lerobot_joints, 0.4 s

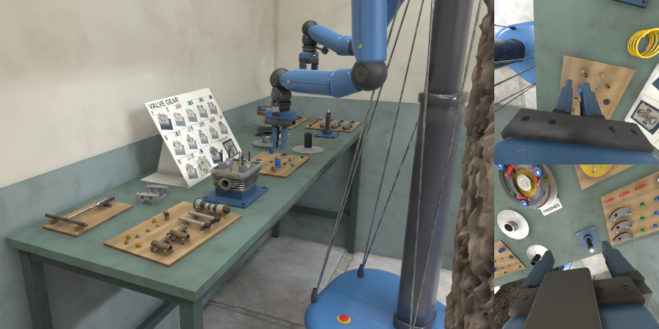R joints 20 28 81 0 -108 -20, 562 -394 265, 0 0 -100, 0 -100 0, 94. L joints -7 -14 103 0 -90 -71, 345 183 105, 0 1 -100, 98 20 0, 19. Torso joints 845. Base. Camera -434 1403 484, 57 -76 -30, -80 -60 0
{"right_j1.pos": 20.2, "right_j2.pos": 27.6, "right_j3.pos": 80.5, "right_j4.pos": 0.0, "right_j5.pos": -108.1, "right_j6.pos": -20.2, "right_grip.pos": 100, "left_j1.pos": -7.5, "left_j2.pos": -13.7, "left_j3.pos": 103.1, "left_j4.pos": -0.5, "left_j5.pos": -89.6, "left_j6.pos": -71.0, "left_grip.pos": 20, "t1.pos": 845.0, "forward.pos": 0.0, "left.pos": 0.0, "turn_left.pos": 0.0}

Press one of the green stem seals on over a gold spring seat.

{"right_j1.pos": 20.2, "right_j2.pos": 27.5, "right_j3.pos": 80.6, "right_j4.pos": 0.0, "right_j5.pos": -108.1, "right_j6.pos": -20.2, "right_grip.pos": 100, "left_j1.pos": -22.8, "left_j2.pos": -10.2, "left_j3.pos": 93.0, "left_j4.pos": 0.0, "left_j5.pos": -82.7, "left_j6.pos": -55.6, "left_grip.pos": 20, "t1.pos": 845.0, "forward.pos": 0.0, "left.pos": 0.0, "turn_left.pos": 0.0}
